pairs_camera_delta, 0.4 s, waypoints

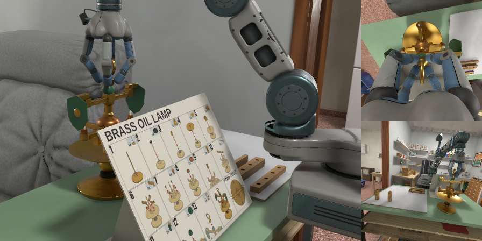R -177 -107 1134, -5 97 26, 100 3 7, 25, tips 0 -23 157, 25 0 157, 0 22 157, -20 0 158. Base. Camera 498, 4 -96 -26

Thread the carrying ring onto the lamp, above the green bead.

position x=+0 y=+1 z=+1 rotation rx=+0.0 ry=-0.3 rz=-0.2 grip=+4 thumb thumb_x=+0 thumb_y=-1 thumb_z=+0 index index_x=+0 index_y=+0 index_z=+0 middle middle_x=+0 middle_y=+2 middle_z=+0 ring ring_x=-2 ring_y=+0 ring_z=+0 | base forward=+0 left=+0 turn_left=+0.0
